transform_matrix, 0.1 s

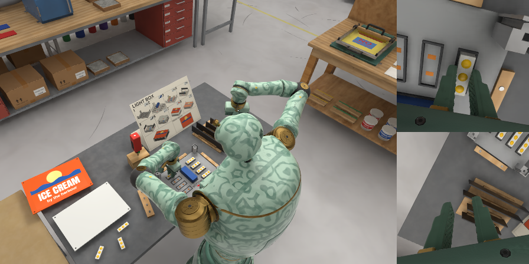R 317 -307 314, -1 0 -100, 71 71 0, 25. L 452 -5 22, 0 1 -100, 100 0 0, 17. Base. Camera -229 554 1305, 46 -51 -73, -70 -71 5
right matrix: -0.709 0.705 -0.006 0.317 0.705 0.709 0.000 -0.307 0.005 -0.004 -1.000 0.314; gripper: 0.025
left matrix: 0.003 1.000 -0.001 0.452 1.000 -0.003 0.006 -0.005 0.006 -0.001 -1.000 0.022; gripper: 0.017
base: 0.000 0.000 0.000

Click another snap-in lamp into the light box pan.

right matrix: -0.709 0.705 -0.007 0.317 0.705 0.709 0.002 -0.307 0.007 -0.003 -1.000 0.314
left matrix: 0.004 1.000 0.000 0.452 1.000 -0.004 0.007 -0.005 0.007 -0.001 -1.000 0.023; gripper: 0.032
base: 0.000 0.000 0.001
